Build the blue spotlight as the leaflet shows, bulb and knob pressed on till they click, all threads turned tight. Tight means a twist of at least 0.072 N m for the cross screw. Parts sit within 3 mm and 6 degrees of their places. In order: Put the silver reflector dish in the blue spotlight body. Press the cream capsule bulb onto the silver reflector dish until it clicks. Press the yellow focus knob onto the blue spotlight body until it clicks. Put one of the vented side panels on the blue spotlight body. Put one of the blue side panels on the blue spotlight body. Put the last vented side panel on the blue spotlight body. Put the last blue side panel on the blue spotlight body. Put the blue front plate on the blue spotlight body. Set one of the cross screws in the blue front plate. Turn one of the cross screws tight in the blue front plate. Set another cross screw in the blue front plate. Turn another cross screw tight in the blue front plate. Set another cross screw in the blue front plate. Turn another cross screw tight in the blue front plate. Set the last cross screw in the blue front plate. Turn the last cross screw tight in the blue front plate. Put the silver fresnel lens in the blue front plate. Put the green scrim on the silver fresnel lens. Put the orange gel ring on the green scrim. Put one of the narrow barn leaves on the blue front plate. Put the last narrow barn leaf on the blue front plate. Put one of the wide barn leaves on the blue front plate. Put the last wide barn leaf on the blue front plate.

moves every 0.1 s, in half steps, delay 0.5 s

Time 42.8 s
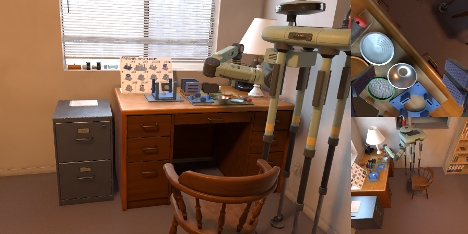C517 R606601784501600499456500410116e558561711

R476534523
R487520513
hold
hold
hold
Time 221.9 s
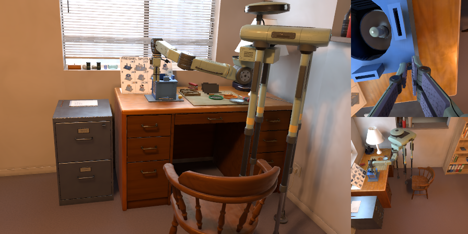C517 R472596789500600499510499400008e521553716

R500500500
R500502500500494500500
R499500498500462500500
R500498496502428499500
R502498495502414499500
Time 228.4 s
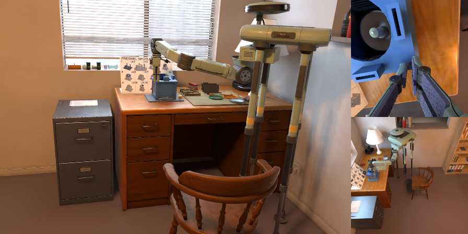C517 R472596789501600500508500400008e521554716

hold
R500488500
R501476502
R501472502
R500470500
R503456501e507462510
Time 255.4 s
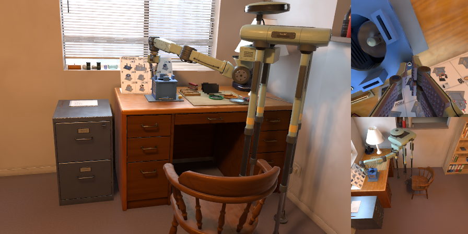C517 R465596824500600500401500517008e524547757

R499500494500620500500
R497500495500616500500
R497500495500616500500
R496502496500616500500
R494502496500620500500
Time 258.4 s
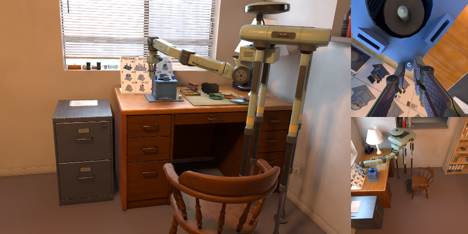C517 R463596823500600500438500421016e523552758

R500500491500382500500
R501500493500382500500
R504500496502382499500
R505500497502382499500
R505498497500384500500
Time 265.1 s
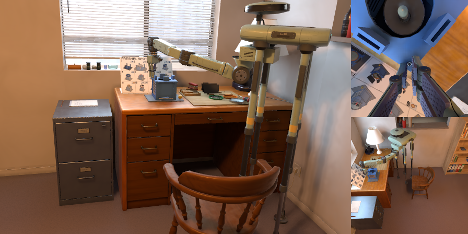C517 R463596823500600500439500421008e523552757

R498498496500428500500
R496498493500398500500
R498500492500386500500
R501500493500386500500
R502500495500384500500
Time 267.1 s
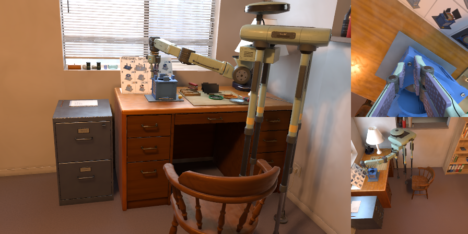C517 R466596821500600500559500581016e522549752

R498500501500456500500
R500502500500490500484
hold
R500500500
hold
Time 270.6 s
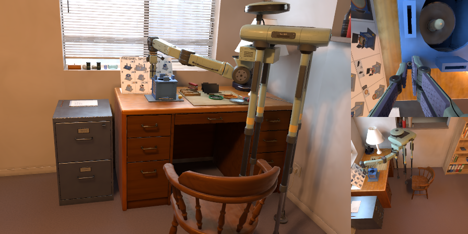C517 R463596822500600500522500403008e522552756

R500500500
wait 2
R500494500
R500488500
R503472501
R508458503500498500500
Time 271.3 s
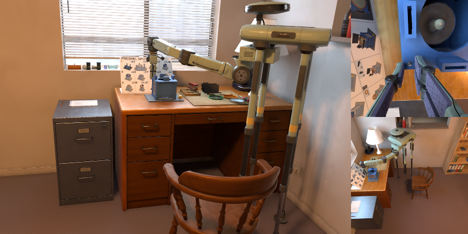C517 R463596822500600500522500403019e522552756

R528446506500496500500
R553444511500494500500
R579464518500490500500
R597492523500486500500
R605508525500484500500
R609512525501480497500
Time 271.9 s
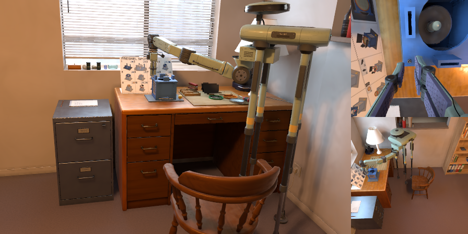C517 R464590822500600500523500403019e524549757

R609512525501478497500
R609514525501478497500
R607514526499476498500
R606514527499476498500
R608514528501476497500
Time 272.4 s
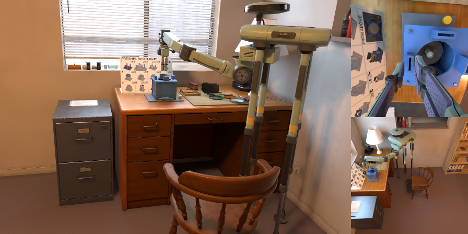C517 R482583826499600500531500405019e523544748

R607512524501474497500
R607512526501474497500
R605512525501474497500e514482531
R607514526499474498500
R607512524499474498500e512500546
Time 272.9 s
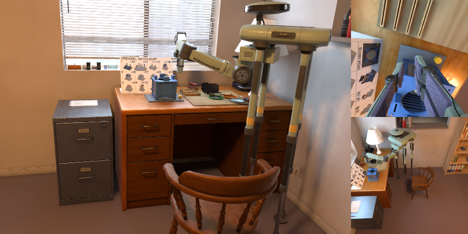C517 R512587834499600500551500414019e523542746

R610514527502474499500e509518554
R607514526502474499500e516508553
R607512524500474500500e524496555
R607510524499474498500e525506563
R605512525501476497500e525520566
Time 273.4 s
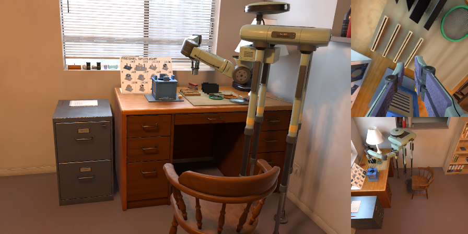C517 R544590841499600500572500430019e526538753

R602516524502478499500e533510566
R599526524500480500500e539504563
R594542522500484500500
R569570517502488499500
R541592510502492499500
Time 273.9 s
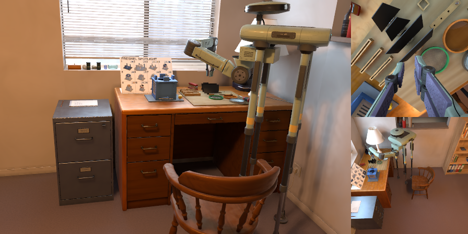C517 R574594849500600500587500450019e531540769

R523602506501496497500
R524598503501498497500
R549568509502494499500
R572530513500490500500
R571510511500490500500
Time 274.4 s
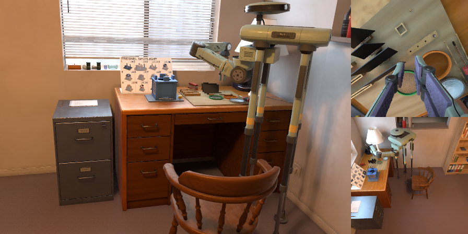C517 R599605855499600500594501466019e541543786

R552506510
R527504504502498499500
hold
hold
hold
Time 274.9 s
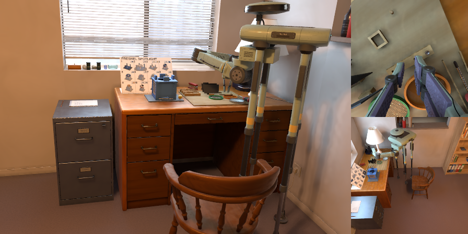C517 R611625857500600500596500472019e546552796

hold
R500512500
R500520500
R500516500
hold
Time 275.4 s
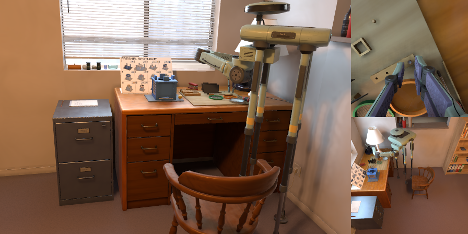C517 R618626859500600500597500474019e550553800

hold
R500500500500500500481
hold
hold
hold
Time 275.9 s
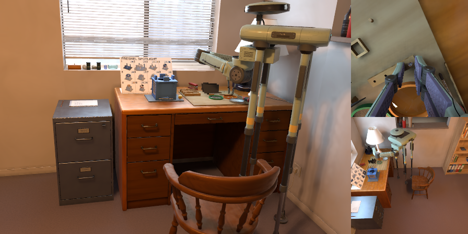C517 R618629859500600500597500474019e550554800

R500500500
hold
hold
hold
R500490500
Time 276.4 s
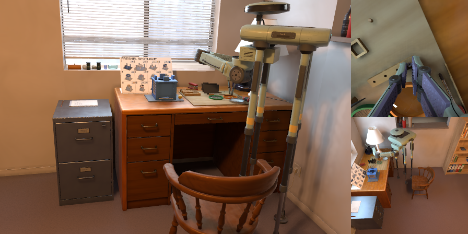C517 R618629859500600500597500474009e550554800

R500484500
R500484500
R498490496500498500500
R486492480500490500500
R473494460500480500500
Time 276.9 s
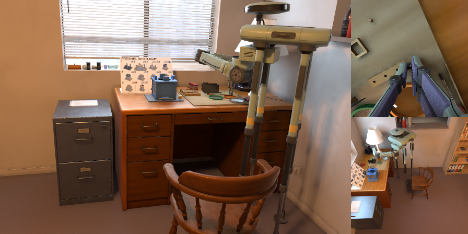C517 R618629859500600500597500474008e550554800

R459492438500464500500
R447488426497452499500
R435472439497446499500
R425456455498444501500
R421458464498438501500e459474424
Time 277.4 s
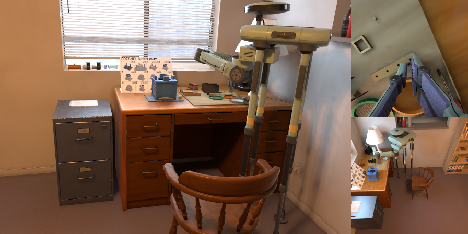C517 R618626858500600500597500476008e549552798

R417468464497432499500e452506423
R415472465497430499500e459506424
R416474467498428501500e469488421
R421474468499428503500e478482426
R424476469500428500500e477502429
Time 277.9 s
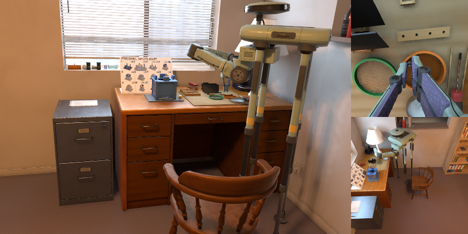C517 R602619841500600501598500521008e536544780

R424476469500428500500e478510430
R424476469498428501500
R426476468498428501500
R425476466498428501500e491506437
R424476469500430500500e491514442
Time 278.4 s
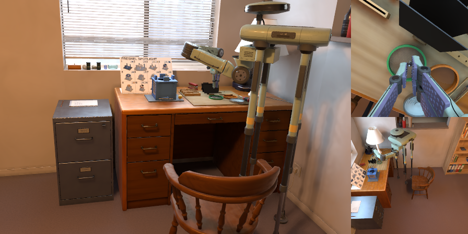C517 R579611831500600500564500577008e526542758

R421476468500428500500e499496440
R420474466498426501500
R422474466498428501500
R415474465498428501500
R409472463500428500500
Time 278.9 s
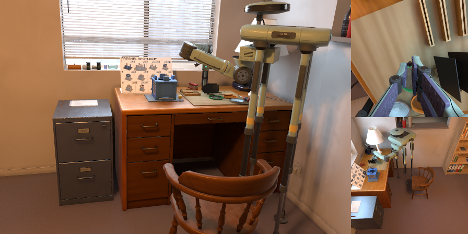C517 R559604822500600500500500600008e522542739

R409470461501434502500e511488456
R405470459499438503500e502512463
R409472461498444501500e499516471
R415476465500452500500
R440492474498468501500
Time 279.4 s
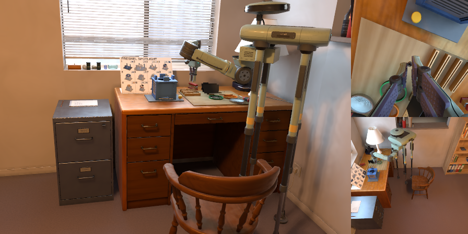C517 R536597813500600500436500577008e524538723

R462508483498482501500
R484510495501492502500
hold
hold
hold
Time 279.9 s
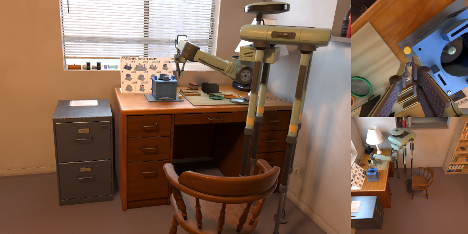C517 R512589802501600500405501531008e526538713

hold
R500504500
R500508500
R500510500
R502510499
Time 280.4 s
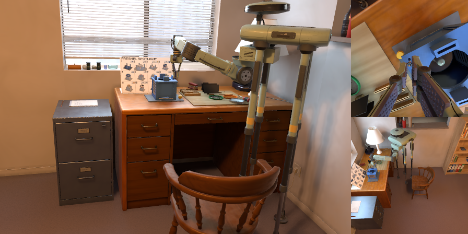C517 R507590800500600500402500522008e526538712

R502510499
R500510500
R500512500
R500512500
R500510500
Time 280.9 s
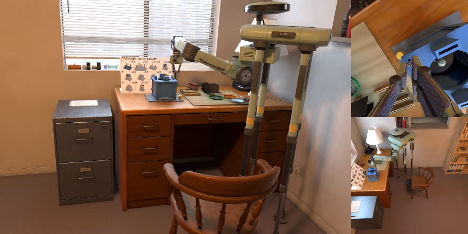C517 R507592800500600500402500522008e526539712

R500510500
R500508500
R500500500
hold
hold
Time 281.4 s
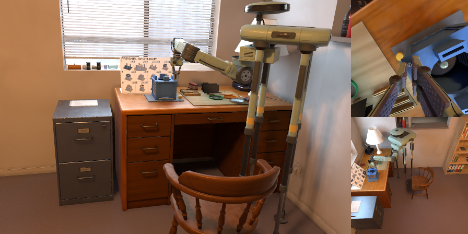C517 R507595800500600500402500522008e525540711

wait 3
R504500500500548500500
R506500499500598500500
R505500497500616500500
R505500497500616500500
R504500496500616500500e490534498
R504500496500616500500
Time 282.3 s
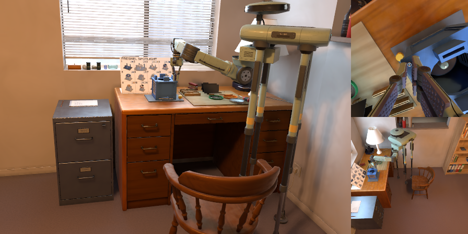C517 R507596800500600500402500522008e525540711

R502500495500614500500
R500500496500614500500e502500495
R500500496499614498500
R498500496499616498500e499504498
R498500496500614500500e503492496
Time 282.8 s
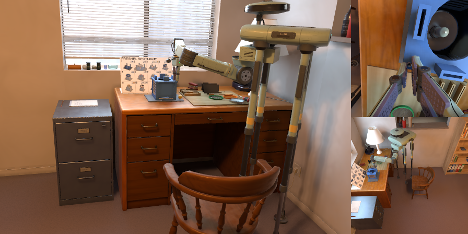C517 R508596799500600500468500595008e523548711

R496500497500616500500
R497500499500616500500e499506498
R496500500500616500500e502494499
R496500502499614498500
R496500502499614498500e496508506
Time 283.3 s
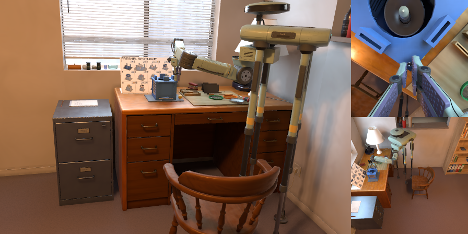C517 R508596797500600500560500580008e523551710

R497500504500614500500e502490504
R497500504500618500500
R498500505500616500500e495514507
R499500507500618500500e500494504
R501500506500616500500
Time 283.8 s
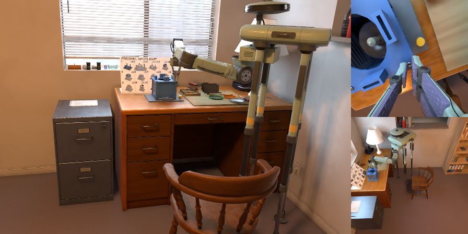C517 R506596797500600500596500472008e523551709

R503500505500612500500
R503502505499616498500e501492506
R504502504499616498500
R504502504500618500500
R506502504500610500500
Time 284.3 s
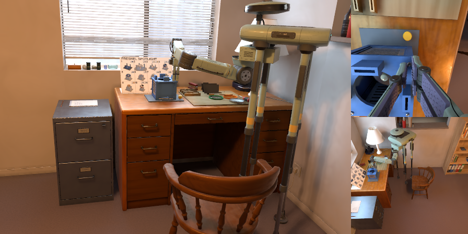C517 R505596798500600500519500402008e522550711

R504502503500566500500
R503502501500524500500
hold
hold
R500500500500500500500
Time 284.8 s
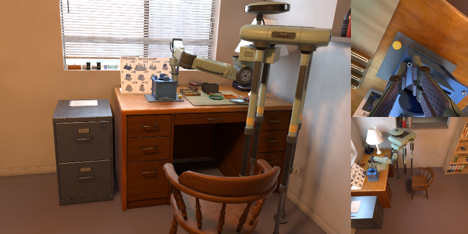C517 R505596799500600500422500437008e522552712

hold
hold
hold
R500500500500500500510
R500500500500500500508
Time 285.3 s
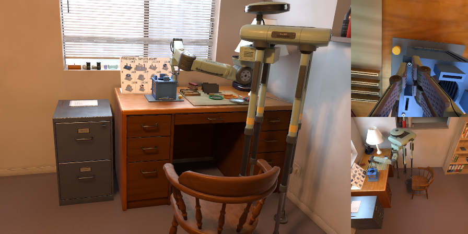C517 R506596800500600500407500464008e521554712

hold
hold
R500500500500496500500
R497500499500458500500
R496500497500412500500
R496498496500388500500
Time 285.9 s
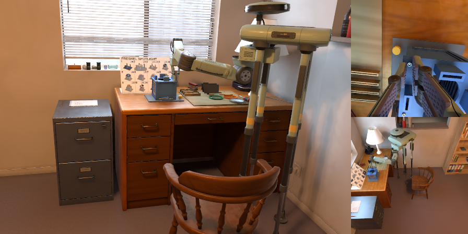C517 R506596800500600500407500464014e521554713

R497498495500384500500
R497500495500384500500
R499500494502384499500
R499500494502384499500
R502500495500384500500
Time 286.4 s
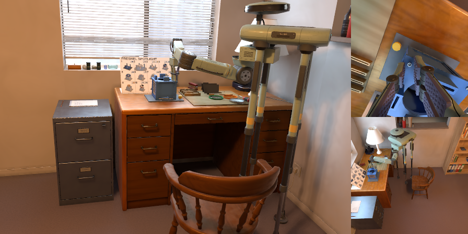C517 R505596799500600500431500428016e522552712

R502500495500384500500
R504500496500382500500e508482494
R504498496500382500500e504492496
R505500497500384500500e503496496
R506500499500384500500e501500497
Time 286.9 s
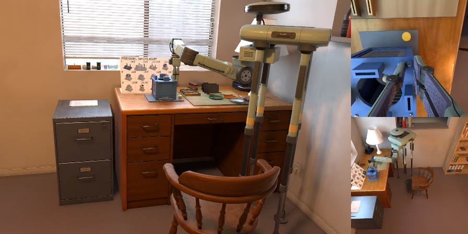C517 R505596798500600500533500406016e524545710

R507500501500382500500e502494499
R507500501500384500500e498504501
R505500502500386500500
R504500504500384500500e498504501
R503500505500382500500e497502504
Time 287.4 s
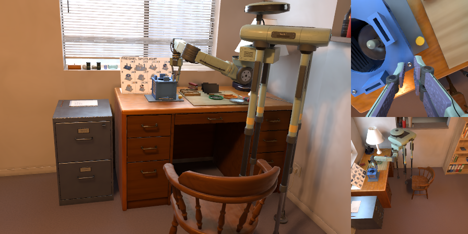C517 R506596797500600500597500476016e526540709

R503502505500382500500e497504504
R501500506500382500500e498500505
R501500506500382500500e501496506
R499500507500384500500e497502508
R496500506500386500500
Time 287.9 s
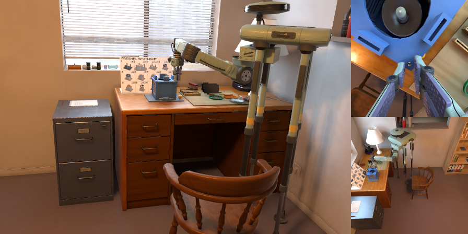C517 R508596797500600500556500583016e526540709

R496500506500384500500e496504506
R496500504500384500500e497506504
R495502503500386500500
R496500500500422500500
R498498501500470500484
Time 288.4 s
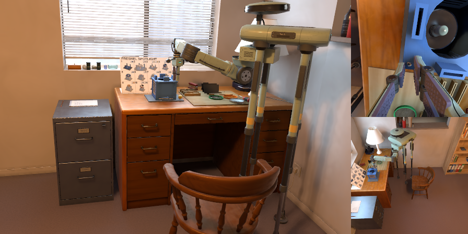C517 R508596799500600500451500587016e526540711

R500500500500494500500
R500502500
hold
hold
hold
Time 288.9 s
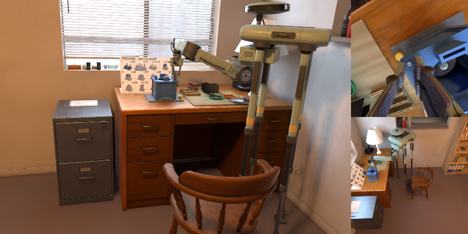C517 R507596800500600500401500517016e526538712

R500500500500504500500
R502500499500540500500
R504500498500586500500
R504500496500610500500e487538496
R504500496500616500500
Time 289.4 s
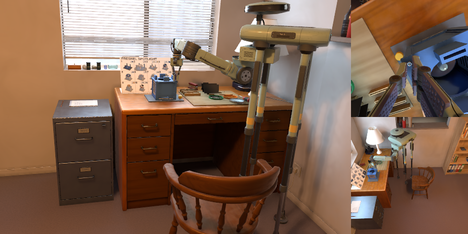C517 R507596800500600500401500516008e527537712

R502500495500618500500
R500500496500616500500
R499500494500618500500
R497500495500616500500
R496500496500616500500e499508494
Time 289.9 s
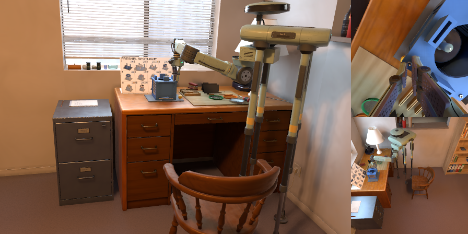C517 R508596799500600500432500573008e525542711

R494500496500620500500e500502496
R494500496500618500500
R493500499502618499500e503496496
R491500500502620499500
R492500502501618502500
